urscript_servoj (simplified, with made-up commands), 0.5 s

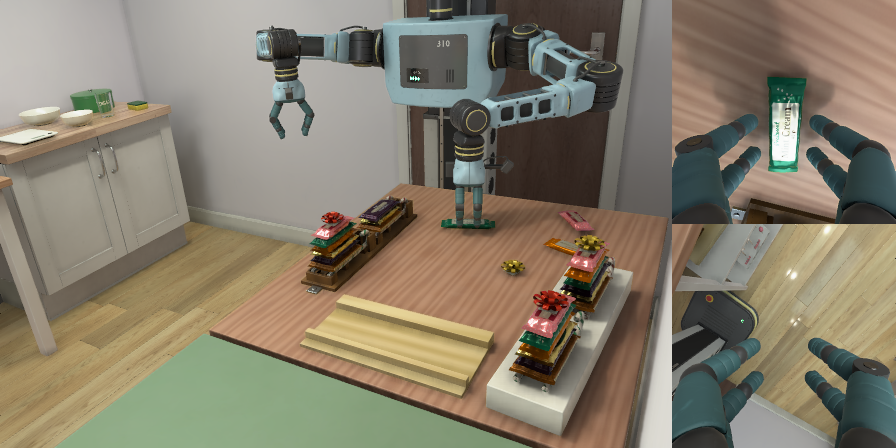R joints 103 68 -93 117 -81 96 -79, 418 -271 171, 0 0 -100, 61 -79 -1, 44, tips 19 -30 131, 19 31 132, -19 29 131, -19 -29 131. L joints 71 52 -80 101 -102 87 67, 477 230 28, 0 0 -100, 94 33 0, 48, tips 18 32 131, 19 -32 131, -19 -32 131, -19 31 131. Torso joints 642. Base. Camera 1586 605 544, -76 -50 -41, -52 85 -8
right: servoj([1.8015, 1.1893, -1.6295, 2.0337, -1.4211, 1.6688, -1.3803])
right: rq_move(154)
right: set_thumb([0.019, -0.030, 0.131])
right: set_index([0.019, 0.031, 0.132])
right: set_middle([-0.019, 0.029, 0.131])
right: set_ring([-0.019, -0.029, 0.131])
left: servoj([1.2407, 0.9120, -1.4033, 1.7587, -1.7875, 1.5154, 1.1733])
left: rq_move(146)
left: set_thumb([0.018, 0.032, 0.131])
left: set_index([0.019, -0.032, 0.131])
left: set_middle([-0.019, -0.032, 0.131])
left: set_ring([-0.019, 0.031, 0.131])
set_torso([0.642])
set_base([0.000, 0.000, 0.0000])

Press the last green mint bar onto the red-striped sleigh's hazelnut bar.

right: servoj([1.8004, 1.1852, -1.6303, 2.0283, -1.4214, 1.6686, -1.3818])
right: rq_move(155)
right: set_index([0.019, 0.030, 0.131])
right: set_middle([-0.019, 0.030, 0.131])
left: servoj([1.2138, 0.8957, -1.4179, 1.7301, -1.8104, 1.4820, 1.1533])
left: rq_move(184)
left: set_thumb([0.018, 0.023, 0.131])
left: set_index([0.019, -0.023, 0.131])
left: set_middle([-0.019, -0.024, 0.131])
left: set_ring([-0.019, 0.023, 0.131])
set_base([0.000, 0.000, 0.0001])
